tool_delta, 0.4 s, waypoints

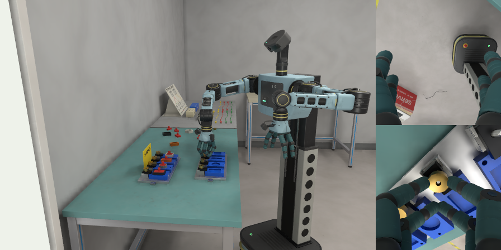R 89 560 1513, 0 100 -1, 75 0 66, 19, tips 18 -17 130, 19 18 131, -19 6 127, -19 -6 127. L 372 422 1168, 0 100 0, -37 0 93, 112, tips 19 66 131, 19 -66 131, -19 -66 131, -19 66 131. Base. Camera 621, -1 25 97, 100 3 0

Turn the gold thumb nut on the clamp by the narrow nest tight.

R510483500500500631486t500509498i500485495m500497499r500503499 L500500500 B500500500
